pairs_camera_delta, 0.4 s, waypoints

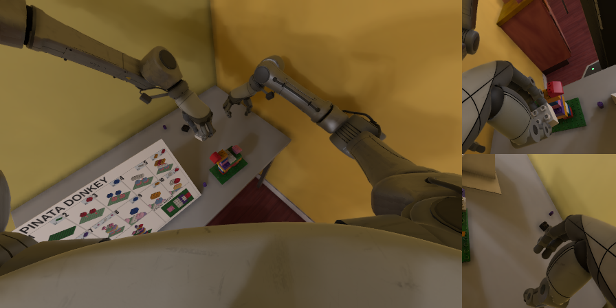R 32 -181 745, 0 49 87, -100 0 0, 58, tips 13 14 134, 26 88 135, 7 88 135, -10 44 71. L -108 -75 592, 0 49 87, -85 -46 26, 25, tips 15 -29 134, 25 -71 135, 6 -71 135, -11 -47 60. Base. Camera 712, 0 -49 -87

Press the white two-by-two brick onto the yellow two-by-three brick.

R: position x=+1 y=+0 z=+0 grip=-1 thumb thumb_x=+0 thumb_y=+0 thumb_z=+0 index index_x=+0 index_y=+0 index_z=+0 middle middle_x=+0 middle_y=+1 middle_z=+0 ring ring_x=+0 ring_y=+0 ring_z=+0 | L: position x=+71 y=+38 z=-13 rotation rx=+0.0 ry=+7.1 rz=+13.0 grip=-15 thumb thumb_x=+2 thumb_y=-34 thumb_z=-13 index index_x=-2 index_y=+19 index_z=-7 middle middle_x=+0 middle_y=+17 middle_z=-7 ring ring_x=+0 ring_y=+0 ring_z=+0 | base forward=+0 left=+0 turn_left=+0.0
